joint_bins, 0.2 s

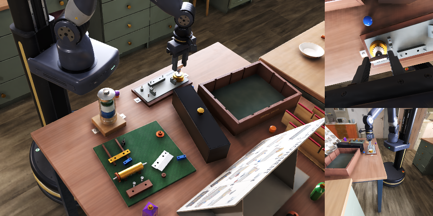R joints -20 32 92 0 56 -140, 465 145 927, 0 0 -100, -35 -94 0, 40. Torso joints 482. Base. Camera 885 -810 1745, -31 62 -72, 87 50 5

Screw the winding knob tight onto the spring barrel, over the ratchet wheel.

127 128 130 127 124 129 71 128 128 128 128
